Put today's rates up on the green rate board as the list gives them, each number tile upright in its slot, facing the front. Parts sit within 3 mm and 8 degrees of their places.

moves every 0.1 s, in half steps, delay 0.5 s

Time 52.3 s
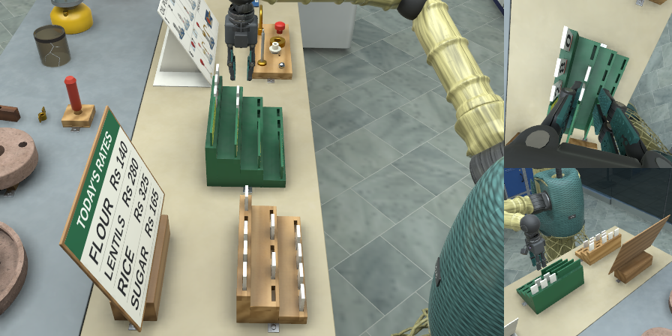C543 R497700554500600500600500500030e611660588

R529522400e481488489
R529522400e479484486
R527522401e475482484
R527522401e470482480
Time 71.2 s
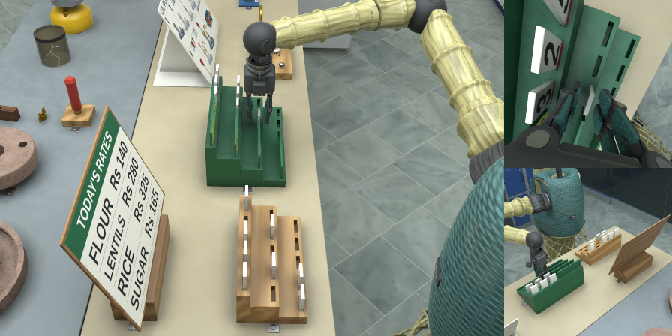C543 R508730553501600500600499500030e620674595

R505458415e475468484
R506486402e469472483
R506500400e465472481
R506504400e464470480
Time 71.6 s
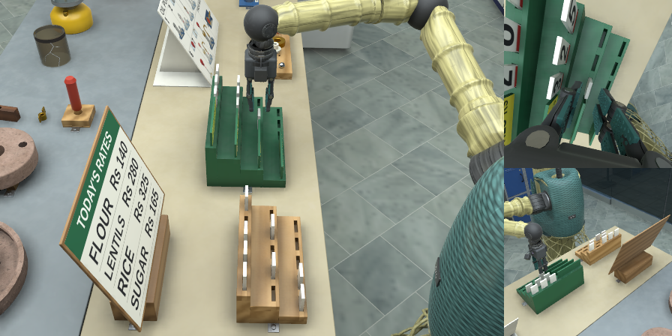C543 R509716549500600500600500499030e620670593

R506504397e460472478
R506504397e456474476
R506504397e454472473
R506504397497500500500e453470468
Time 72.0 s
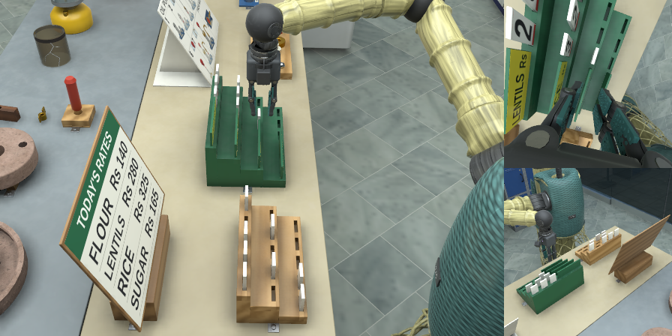C543 R510711529501600501600499499030e613663589

R506504397e450468465
R506502397e448468462
R506504397e446468456
R506504397e446470453
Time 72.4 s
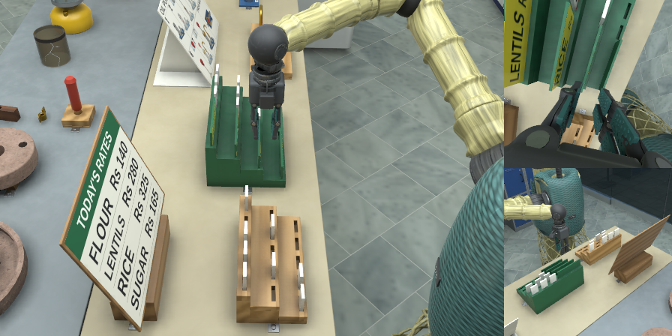C543 R512711504501600501600499499030e603656583

R505506398e444470450
R506510400e443472448
R506520410e447480450
R504528424e453488458
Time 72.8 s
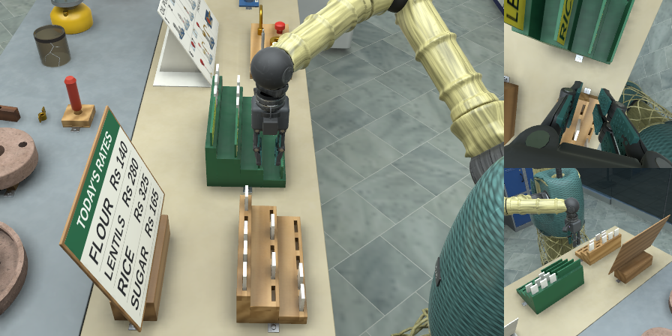C543 R513712484501600500600499499030e591648574

R501534446e462498471
R500536464
R501532482
R501522494
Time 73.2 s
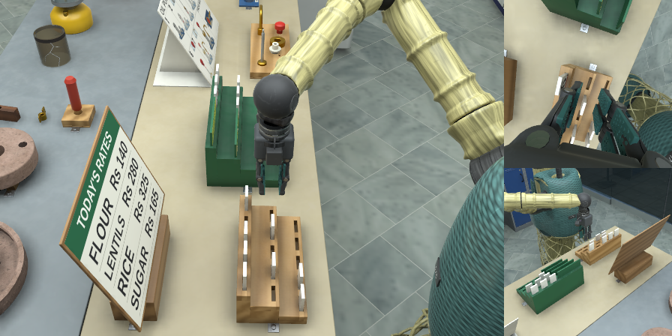C543 R514715462501600500600499499030e579642562

R500510500498500501500
hold
R500500500
hold
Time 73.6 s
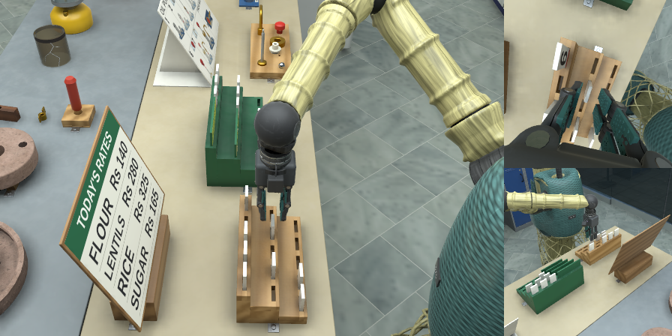C543 R515722454501600500600499499030e572642557

R500504500500500500494
R500522500
R500538497500500500488e487518503
R500538497
R500528500
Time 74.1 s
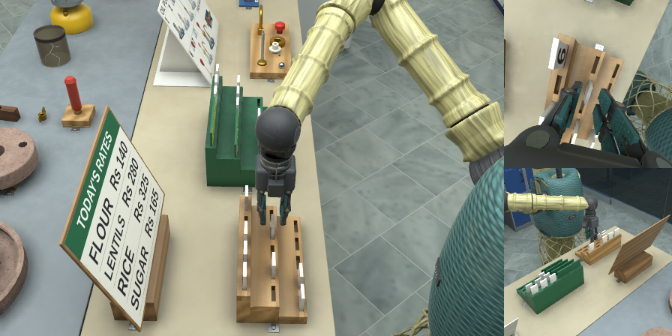C543 R515723454501600499600499499030e572642557

R502514499
hold
hold
R500498500500500500482
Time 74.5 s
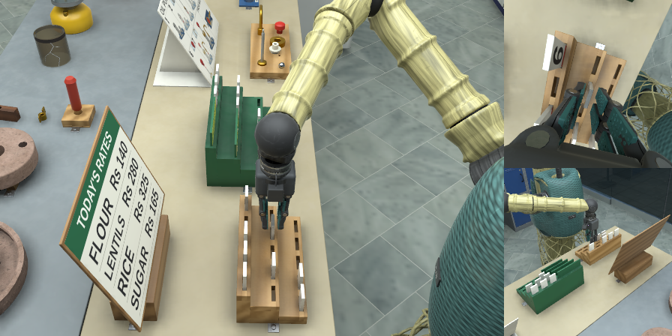C543 R515730453501600499600499499018e570645557

hold
hold
hold
R500496500
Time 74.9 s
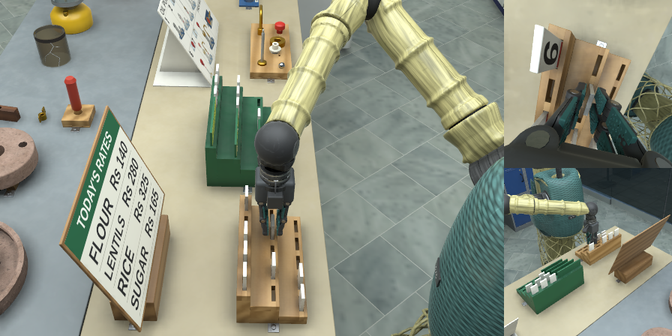C543 R515732453501600499600499499018e569646557

R500482500
R501462502
R501442512e523486510
R499432528e533488520
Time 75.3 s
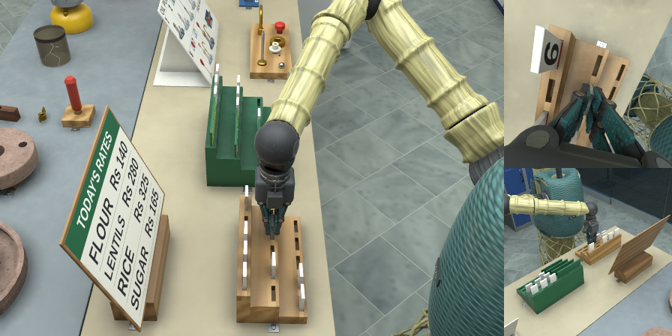C543 R515732453501600499600499499006e569646557

R495438559e550496535
R495448585e561510549
R496464599e564522557
R493478606e563526555
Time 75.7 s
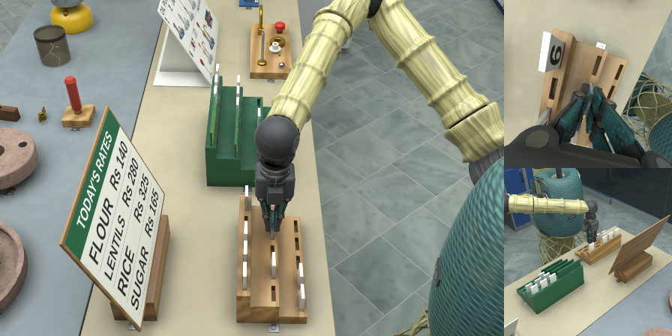C543 R515726454501600499600499499006e573643558

R493486606e560530552
R494486608e558532546
R494488608e557530542
R492488607e554530537
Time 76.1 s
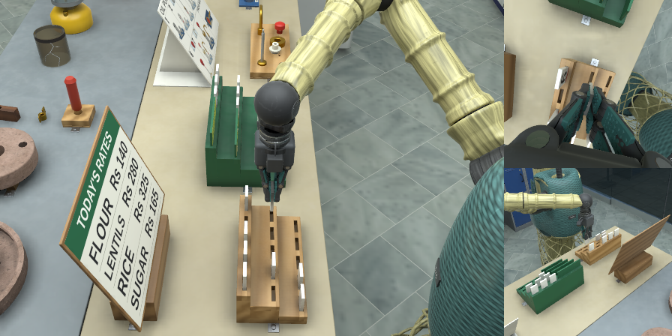C543 R514713469500600498600500499006e585645569

R493488606e551530534
R494488608e549530531
R494488608e544530527
R493486609e541528524
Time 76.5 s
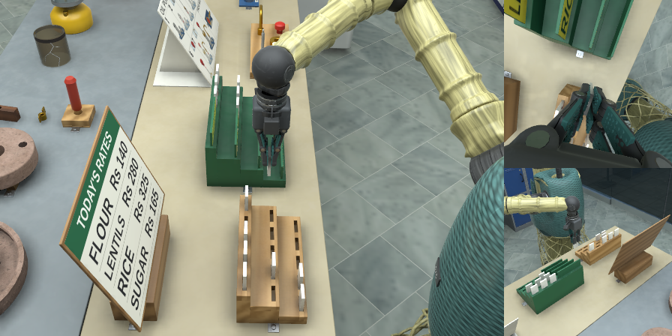C543 R513709493501600498600499499006e599652580

R492486607504500499500e537522519
R493488606e533522517
R493492606e531526517
R493498606
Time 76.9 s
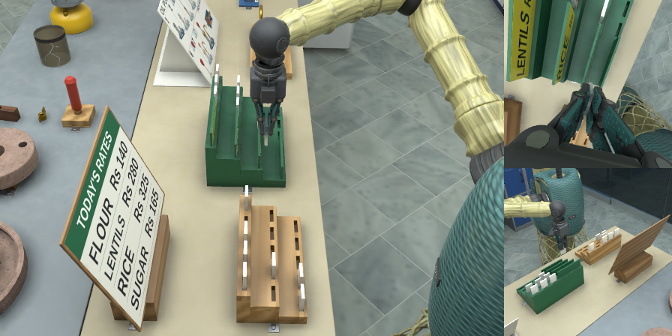C543 R511706520501600498600499499006e610659587

R492518602
R492540592
R494562565
R498574540
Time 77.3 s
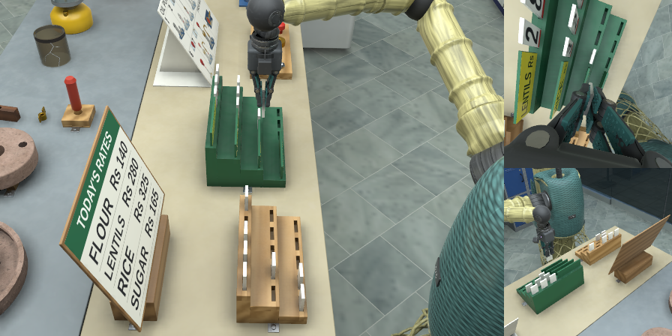C543 R510703544501600499600499499006e618665591

R498568517e507530510
R499554506e503526508
R500538500
R500524497
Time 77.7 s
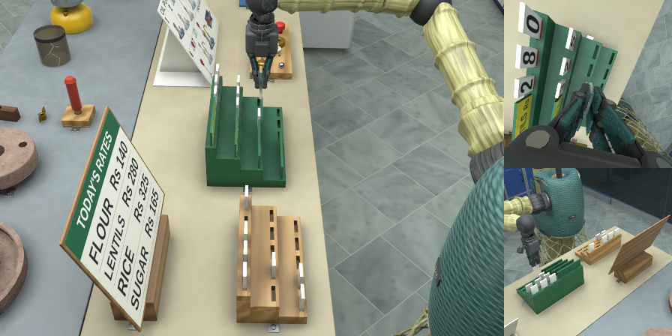C543 R509709562501600499600499499006e623671594

R500510497
hold
hold
hold
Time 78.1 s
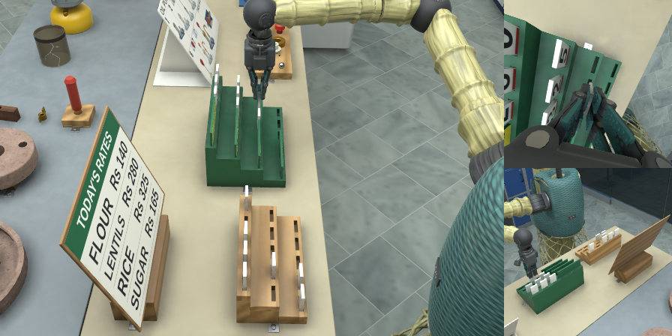C543 R508723566501600500600499500006e624676596

hold
R500498497
hold
hold
R499504498
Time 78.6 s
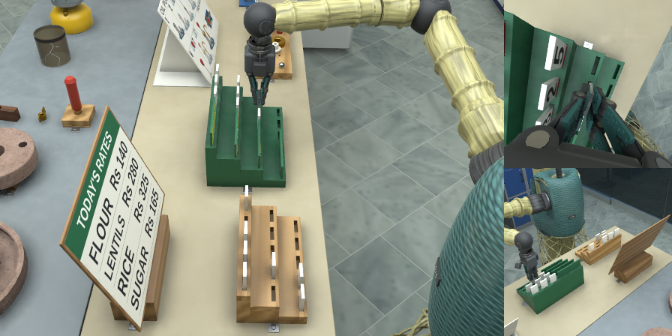C543 R508726566501600500600499499006e624676596

R499512498
R499520498
R502524499
R502520499
R500518500
hold
R500500497
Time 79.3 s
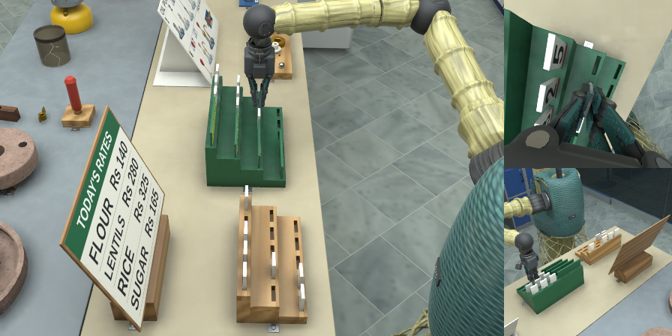C543 R508729566501600500600499500006e624677596

hold
hold
R500500500500500500524
hold
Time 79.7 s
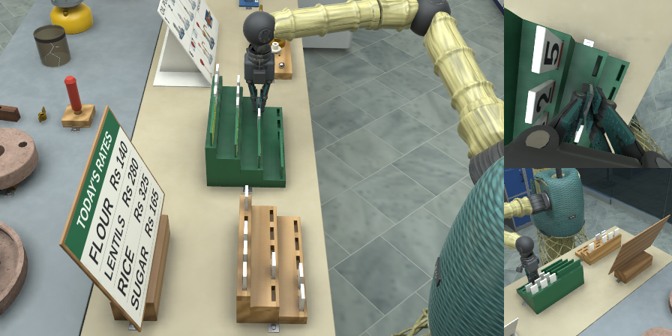C543 R508732566501600500600499499006e624678596

hold
hold
R500496497
R500480497
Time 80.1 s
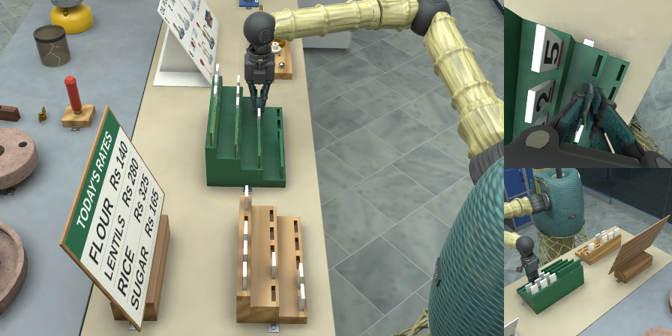C543 R508732566501600500600499499008e624678596

R500460497
R501440494
R502430486e496482495
R506438458e492482493
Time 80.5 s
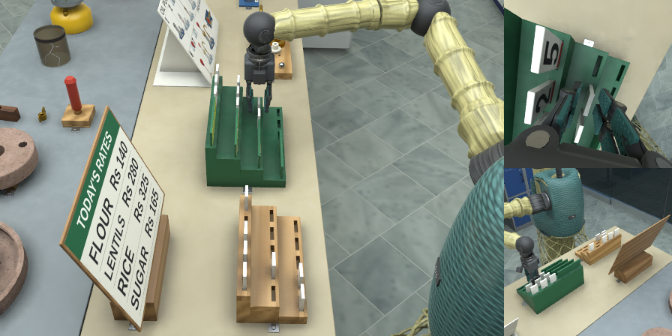C543 R508732566501600500600499499030e624678596

R512460427e490480493
R514484406e487482493
R515500398
R515510395
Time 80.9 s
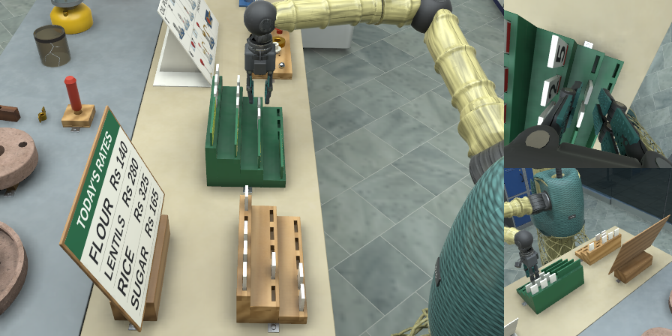C543 R508720565501600500600499500030e624674595

R515510395497500500500
R515510395e470482488
R516510397e463484485
R516510397e461478482
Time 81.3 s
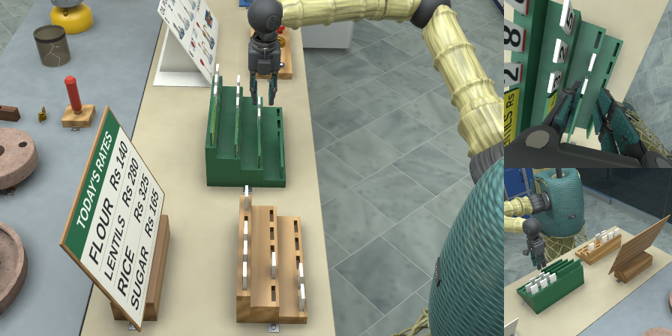C543 R511715546501600501600499499030e621670593

R515508395e457472477
R517510394e455470474
R515510395e450470471
R515510395e446468466
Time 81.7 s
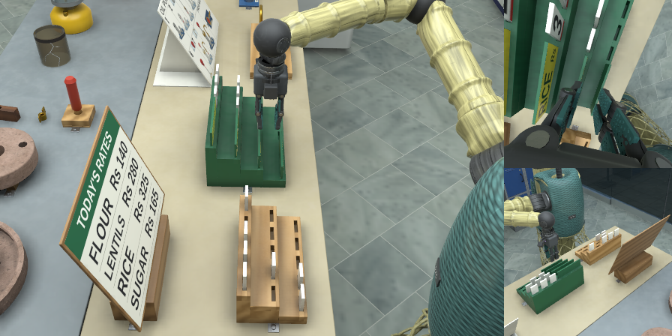C543 R515717523501600500600499499030e614665590

R515510395e444468463
R516510392e440468458
R515510395e439466453
R515510395e438466449
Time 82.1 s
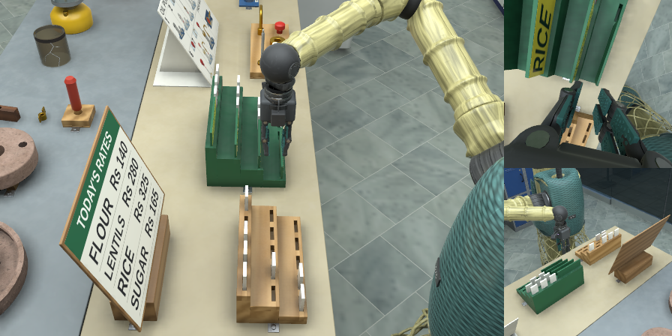C543 R518719500501600500600499499030e603658584

R515508395e437468445
R515508395e438468439
R515510395e437468435
R515510395e436470430
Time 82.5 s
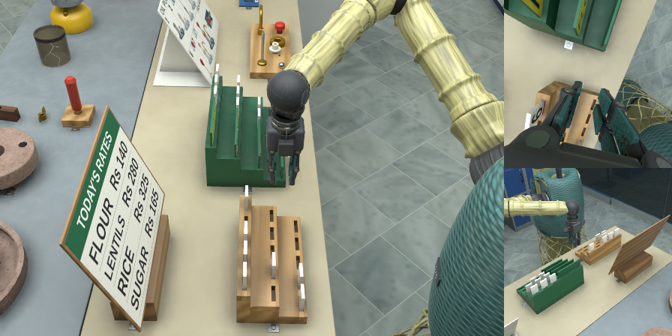C543 R522722477501600500600499499030e590650574

R514512396e438472426
R513514405e444480430
R512516417e451486437
R510522434e460492448
